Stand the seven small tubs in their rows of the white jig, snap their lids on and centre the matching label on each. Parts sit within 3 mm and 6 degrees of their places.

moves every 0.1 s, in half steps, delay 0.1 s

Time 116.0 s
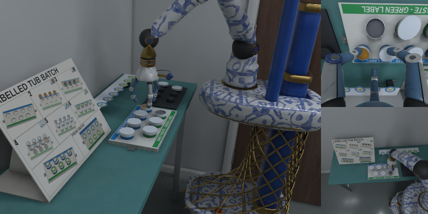C524 R493627554500600500431500428065t500459646i535520646m465520646e554510560

R543502596e513474544
R542502594
R542502592
R542502594
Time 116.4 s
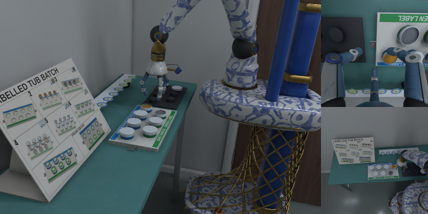C524 R502627575500600500431499428065t500459646i535520646m465520646e557504571

R542502594
R542502594
R542502594
R542502594
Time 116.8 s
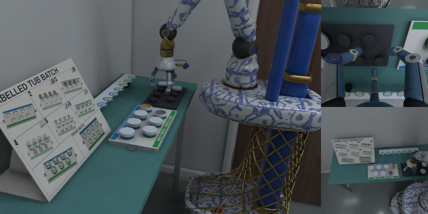C524 R512628596500600499431500428065t500459646i535520646m465520646e559500582

R542502594e503494536
R542502592e500498535
R540502590e499500537
R535502579e498500533
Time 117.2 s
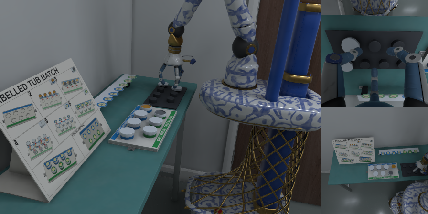C524 R521628617500600499431499428065t500459646i535520646m465520646e561498591

R528502562e497502527
R517502537e497502515
R507500515
R501500504
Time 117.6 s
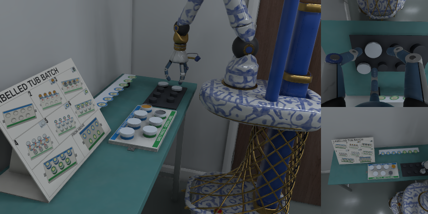C524 R528628630500600499431500428065t500459646i535520646m465520646e560498597

hold
hold
R500518498
R500536498
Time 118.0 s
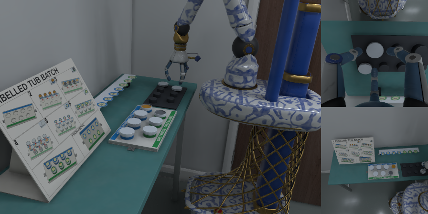C524 R528628631500600500431500428065t500459646i535520646m465520646e560499597

R498538498
R500534498
R500526500
R500516500500500502500t500503500i498499500m502499500
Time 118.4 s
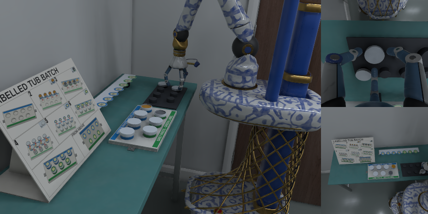C524 R528637631501600500431501428065t500459646i535520646m465520646e553502600

R500508500t500505500i496498500m504498500
R500504500t500505500
Rt500505500i496498500m504498500
Rt500504500i496498500m504498500
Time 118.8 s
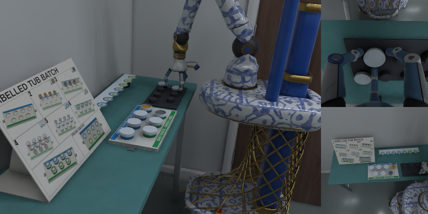C524 R528639631500600500431500428058t500464647i532519646m468519646e551504602

Rt500503500i496498500m504498500
Rt500503499i497498499m504498499
R500496500t500510497i488493496m513492496
R500472498t500517494i480488492m520488491
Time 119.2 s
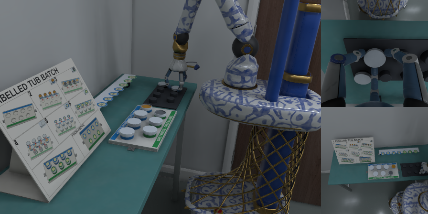C524 R528639631500600500431500428050t500467646i529517646m471517646e551504602

R499450492m519489492
R493444463t500513496i483491494m516491494
R483450432t500511496i486493495m514493495
R477470411t500509497i488494496m512494496
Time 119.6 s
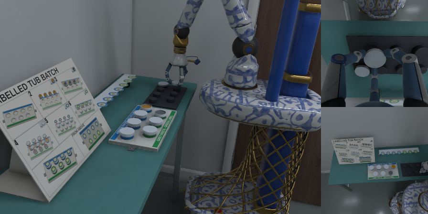C524 R527630627499600500431500428047t500469646i528516646m473516646e560499596

R475490401t500508498i489494497m511494497e516496454
R475498399i490495497m510494497e506500456
R476498397t500507498m509495497e504502458
R477498399i491495497
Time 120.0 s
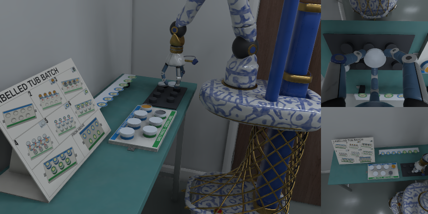C524 R521626606500600501431501428047t500469646i528516646m473516646e565497586

R474498397t500506498i492496497m508496497
R475498399i492496498m507496498
R475498399t500505499
R474500397m508496498
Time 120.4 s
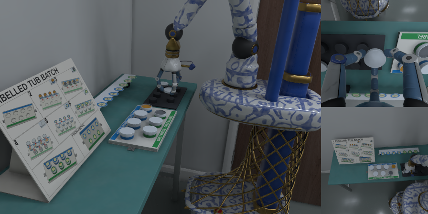C524 R516626583500600501431501428048t500469646i528516646m472516646e565498577

R474500397t500506498
R475498399e495520450
R476498405e495522452
R481500422t500505499m507496498e495518464
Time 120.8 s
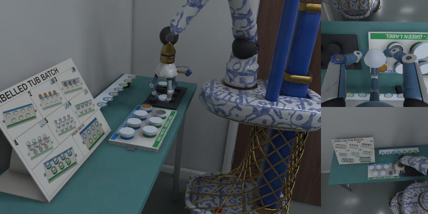C524 R510626560500600501431501428048t500469646i528517646m472516646e564502566

R486500446e495514474
R493498473
hold
R500500500498500500500t500504498i494497498m506497498
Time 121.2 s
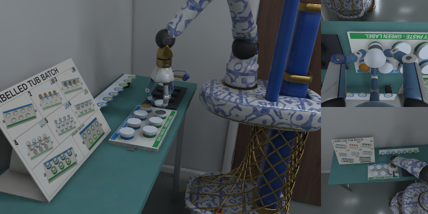C524 R507626548500600501431501428048t500469646i528517646m472516646e564505560

Rm506498498
R500502500t500504499
R500518500t500506499i492496498m508496498
R500534500t500509498i487493496m512494496
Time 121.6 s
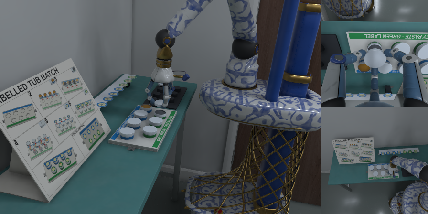C524 R507626547500600500431500428048t500469646i529517646m472517646e563505560

R500538500t500509497
R500534500t500507498i489494497m511495497
R500524500t500506498i491496497m509496497
R500516500t500504499i494497498m506497498
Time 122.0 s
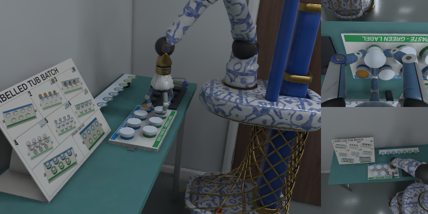C524 R507634547500600500431500428047t500470646i528516646m472516646e559508557

R500508502t500501500i498499500m502499500
R500504502t500499500i500499500m499500500
Rt500499500i501500500
Rt500498500i501501500m498501500
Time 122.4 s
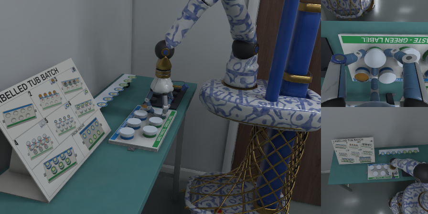C524 R507636548500600500431500428050t500468646i529517646m471517646e558509557

Rt500498500i502501500m498501500
Rt500494500i505503500m495503500
Rt500493500i505503500m495503500
Rt500494500
R500484502
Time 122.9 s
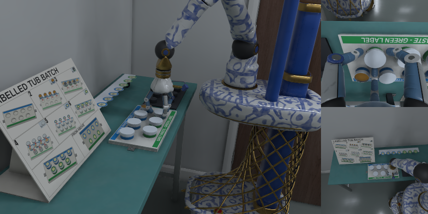C524 R507636548500600500431500428062t500461646i534520646m466520646e558509557

R501460508
R502452534m499500500
R503462569
R501478591
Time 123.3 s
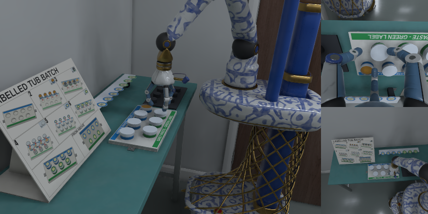C524 R507628553499600500431499428065t500460646i535520646m465520646e561505561

R503492599e497486539
R503500601
R503502603
R503502603
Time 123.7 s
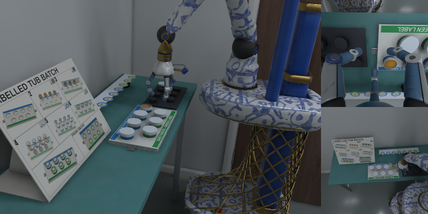C524 R508627575500600499431499428065t500459646i535520646m465520646e561501571

R503502601
R503502601
R503502601
R503502601
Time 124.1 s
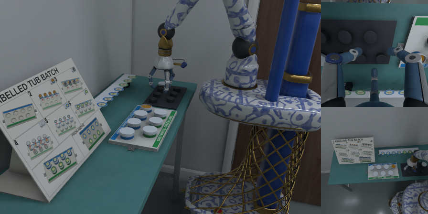C524 R509627598500600499431499428065t500459646i535521646m465520646e558501581

R503502601e480508534
R503500603e478510535
R503500601
R503502601
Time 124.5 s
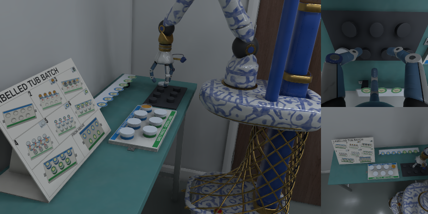C524 R509628621500600499431499428065t500459646i535521646m465520646e554502590

R503502599
R504502585
R504500564
R501500538
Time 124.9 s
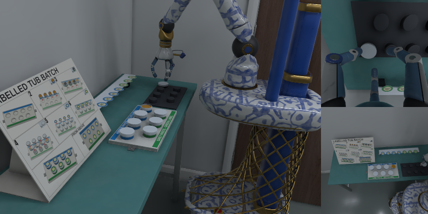C524 R510628641500600499431499428065t500459646i535521646m465520646e549505600

R501500514
hold
hold
hold
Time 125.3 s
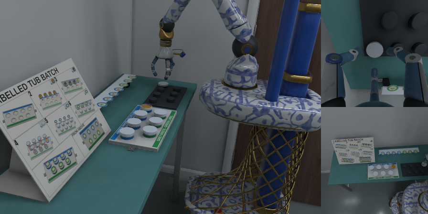C524 R510628644500600500431500428065t500459646i535521646m465520646e548506603

R500502500
R500518498
R500536498
R500540498
R500534500
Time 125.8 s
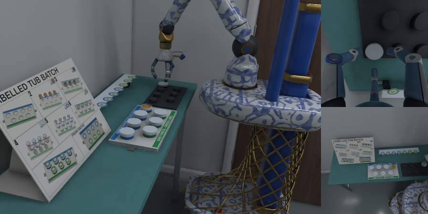C524 R510632644500600500431500428065t500459646i535521646m465520646e546508604

R502526500
R500518500t500503500i498499500m502499500e488510500
R500510500t500505500i496498500m504498500
hold
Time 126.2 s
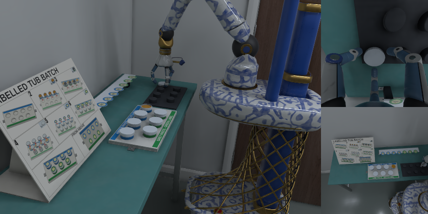C524 R511639644500600500431500428065t500460646i535520646m465520646e542511606

R500500500t500505500i496498500m504498500
Rt500504500i496497500m504498500
Ri496497500m504498500
Rt500503499i496497499m504497499
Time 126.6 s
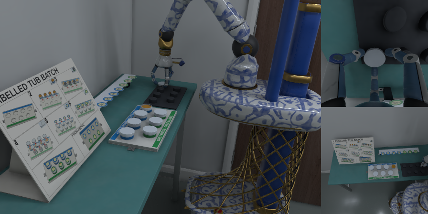C524 R510639644500600500431500428053t500466646i530518646m470518646e542511606

R500496500t500511497i487492496m513492496
R500474498t500518494i479488491m521488491
R500450492t500516495m519489492
R493444463t500512496i484491494m516491494
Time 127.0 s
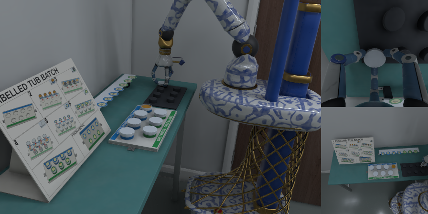C524 R510637644500600500431500428047t500469646i528516646m472516646e543510605

R485450432t500509497i488493496m512494496
R481470412t500507498i490495497m510495497
R479488402t500506498i492496497m508496497
R477498401t500505498i492497498m507496498e506498448
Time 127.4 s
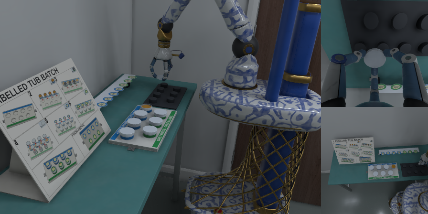C524 R507626630500600500431500428047t500469646i528516646m473516646e551503595

R477500399i493497498m506497498
R477500399i492496498m507496498
R477498399t500507498i490494497m509495497
R477498399t500508498i488493496m512494496
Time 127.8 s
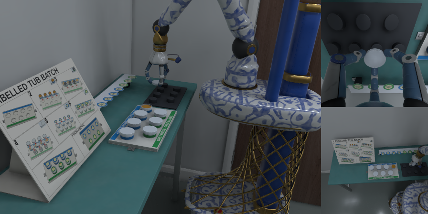C524 R502626608500600501431500428048t500469646i528516646m472516646e553503584

R477500399t500509498
R477500401
R479498398t500508497i489494496e501512451
R479498400t500507498i490495497m510495497e500516449
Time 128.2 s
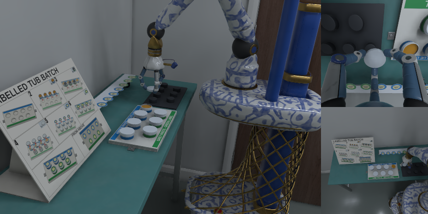C524 R497626585500600501431501428047t500469646i528516646m472516646e553505575

R478498406t500506498i491496497m508496498
R481498424t500505499
R487500443i492496498
R494500471
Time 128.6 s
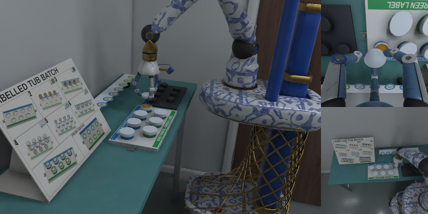C524 R493626565500600501431500428048t500469646i528516646m472516646e553508565

Rm508496498
Rt500505498i493496498m507497498
Rt500504498m506497498
R500502502t500503499i494497499
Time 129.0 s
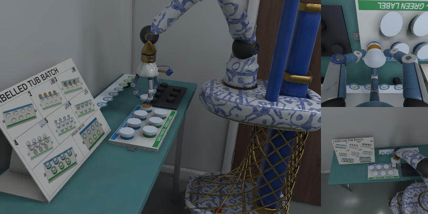C524 R492626561500600500431500428048t500469646i528516646m472516646e553509563

R500518502t500504499i492496498m507497498
R501534504t500507498i489494496m510495497
R500538502t500508498i488494496m511495497
R502532500i489495496
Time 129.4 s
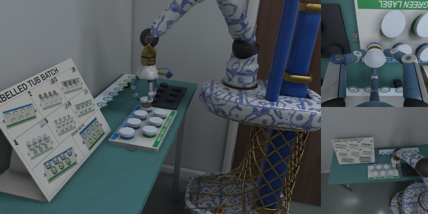C524 R492630562500600500431500428048t500469646i528516646m472516646e551510563

R502524502t500507498i490495497m510495497
R500518502t500505499i493496498m507497498
R500510500t500502499i497499499m503499499
R500504500t500499500i501500500m499500500
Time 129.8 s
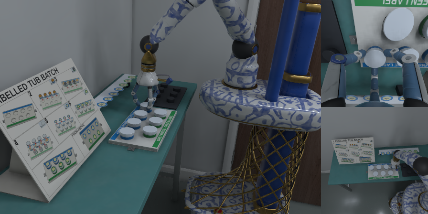C524 R492636562500600500431500428048t500469646i528516646m472516646e548513562

Rt500499500m499501500
Rt500498500i501501500m498501500
Rt500497500i502501500m498501500
Rt500494500i505503500m495503500
Rt500493500i505503500
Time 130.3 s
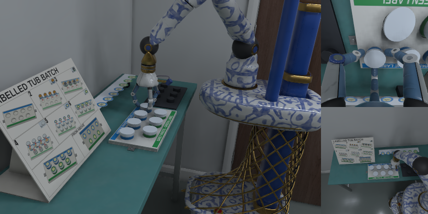C524 R492636562500600500431500428054t500466646i531518646m469518646e548513562

Rm496502500
R500496500
R500480500
R502464500500498500500t500502500i498499500m502499500
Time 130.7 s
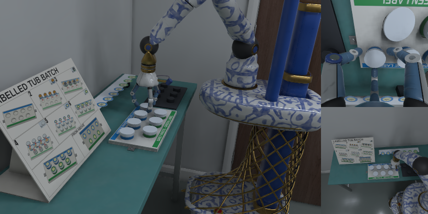C524 R492636562500600500431500428065t500460646i535520646m465520646e548513562

R509472492500490500500t500508500i493496500m507496500
R514490487500480500500t500511500i490494500m510494500
R517500482500474500500t500511500i490494500m510494500
R519500480500470500500t500511500i490494500m510494500
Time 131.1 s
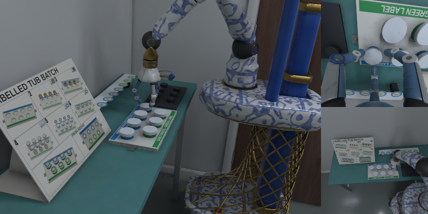C524 R494631560500600500439500421048t500468646i528516646m472516646e552510563

R521498480500466500500t500502499i497498499m503498499e511496496
R523498479500464498500t500512496i484491493m515491494
R522500477500464500500t500503500i497498500m502499500
R521500480500464500500t500501502i499500502m501500502
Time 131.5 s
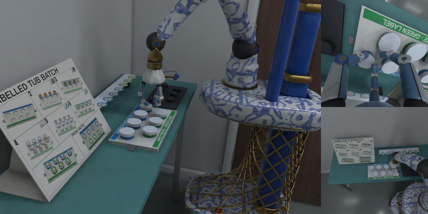C524 R499631555500600500462500408023t500479644i516509643m484509644e554508563

R521500480500462500500t500499501i500500501m500500501
R521498480500464500500t500513494i483491491m517490491
R519498482500466500500t500503499i497498499m503498499
R519500482500468500500t500507497i491495496m508495496
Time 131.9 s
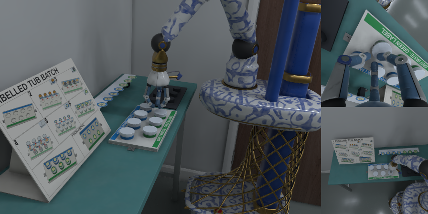C524 R503631550500600500489500401008t500485643i509505642m491505642e556507564

R515500485500472500500t500493504i511506505m490506505
R514500487500476500500
hold
R502498498i504502502
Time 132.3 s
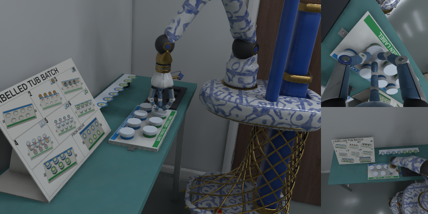C524 R507631547499600500509500400022t500480646i516509645m484509645e557506565

hold
R500500500
hold
R500500500500498500500
R500502500
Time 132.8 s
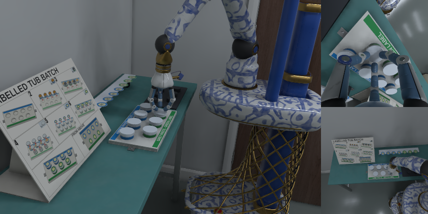C524 R507631547500600500509500400026t500479647i518510647m482510646e557506565

R500508500
R500518500
R500532500
R500530502
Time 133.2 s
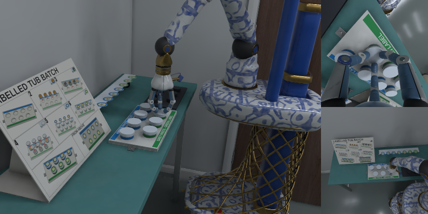C524 R507633547500600500510500400026t500479646i518510646m482511646e556507564

R500530502m500500501
R500522500t500502500i497498499m503498499
R500508500t500507498i490494496m509494496
R500496500t500512495i484490492m516490492
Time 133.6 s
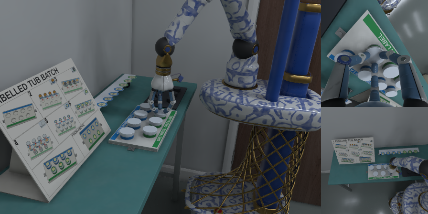C524 R507633547500600500510500400025t500480646i518511645m483511645e556507564

R502486500t500513494i485491492m515491492
R496480478500494500500t500493503i508504504m492504504
R487488441500480500500i512507507e501512471
R480496416500472500500
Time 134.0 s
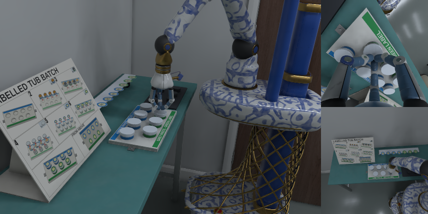C524 R506631544500600500514500401009t500486644i511506643m490506643e557506564

R480500414500470500500
R486502438500476500500
R495508472498488500500
R499518494
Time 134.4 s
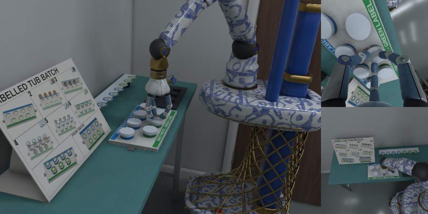C524 R502631528500600501533501406025t500479647i518510647m482510646e555512556

R500532500
R500530500
R500528500i500501501
R500520500t500501500i497499500m502499500
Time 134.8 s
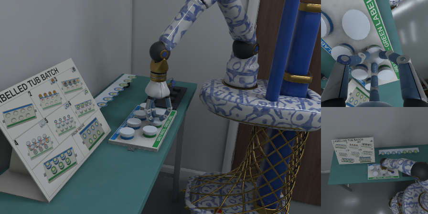C524 R502634528500600500533500406025t500479646i518510646m482510646e553513555

R500506500t500506498i492496497m508496497
R500494500t500511496i486492494m514492494
R500484500t500512495i485492492m514492492
R496480480500494500500t500494503i507504504m493504504
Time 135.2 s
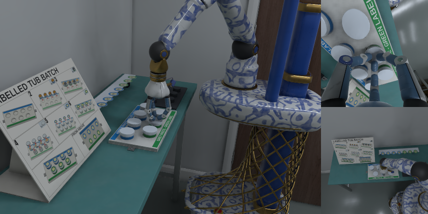C524 R502633528500600500533500406006t500487643i509505642m491505642e554513556

R485490444500480500500i511507506
R478498419500470500500t500491504e487532462
R477500413500468500500
R486504436500476500500m498501500
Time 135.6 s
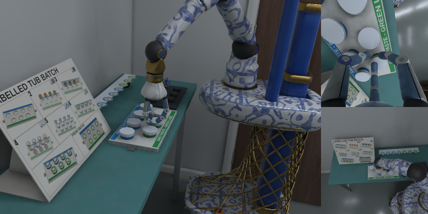C524 R499631514500600500548500412024t500479647i517510646m483510647e552516552

R493510473
R499518494498498502500
R500530500
R500530500
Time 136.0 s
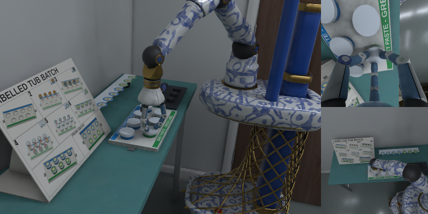C524 R497633508500600500555500416025t500479647i518510646m482510646e550521547

R500530500
R500520500
R500508500t500502500i498499500m503499500
R500496500t500506498i493496497m508496497
